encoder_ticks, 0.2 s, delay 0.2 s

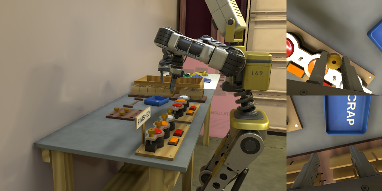R joints 115 60 -117 107 -80 82 -46, 425 -288 127, 0 0 -100, 100 -1 0, 56. L joints 110 -1 -103 100 -82 79 119, 351 -71 130, 16 6 -98, 33 -94 0, 26. Torso joints 409. Base. Camera 65 1339 417, 30 -93 -22, -95 -31 0
3354,2726,718,3262,1142,2977,1528,56,3295,2032,878,3188,1120,2946,3398,26,409,0,0,2048

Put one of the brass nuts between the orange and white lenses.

3354,2725,718,3264,1141,2976,1530,56,3304,1921,898,3173,1152,2958,3593,22,409,0,0,2048
